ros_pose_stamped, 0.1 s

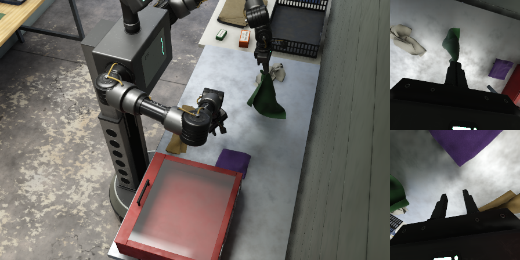R 433 -34 110, 7 26 -96, -47 -84 -27, 37. L 570 235 286, 17 1 -99, 6 -100 0, 2. Base. Camera 798 -1168 1545, -25 59 -77, 93 36 -3
right_pose: {position: {x: 0.4325, y: -0.0337, z: 0.1102}, orientation: {x: -0.960, y: 0.245, z: -0.003, w: 0.138}}
right_gripper: {position: 0.0371}
left_pose: {position: {x: 0.5704, y: 0.2353, z: 0.2860}, orientation: {x: -0.996, y: -0.028, z: -0.086, w: 0.003}}
left_gripper: {position: 0.0018}
base: {forward: 0.0000, left: 0.0000, turn_left: 0.000}

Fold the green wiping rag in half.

right_pose: {position: {x: 0.4322, y: -0.0336, z: 0.1102}, orientation: {x: -0.960, y: 0.245, z: -0.003, w: 0.138}}
left_pose: {position: {x: 0.5581, y: 0.2385, z: 0.3188}, orientation: {x: -0.995, y: 0.050, z: -0.086, w: -0.004}}
left_gripper: {position: 0.0000}
base: {forward: 0.0002, left: 0.0000, turn_left: 0.000}
